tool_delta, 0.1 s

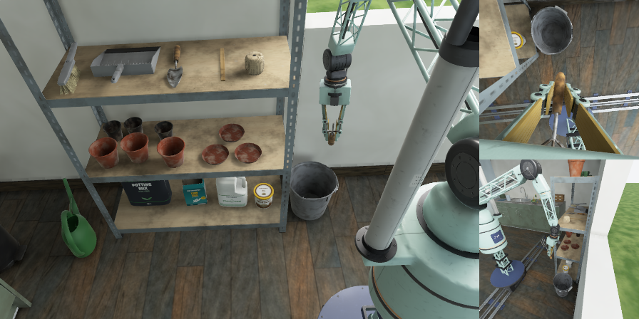R 351 1082 1131, 5 98 -21, 98 -9 -19, 26. Camera 1841, -3 73 68, 100 5 0

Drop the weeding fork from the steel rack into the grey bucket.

R539489537501502495474
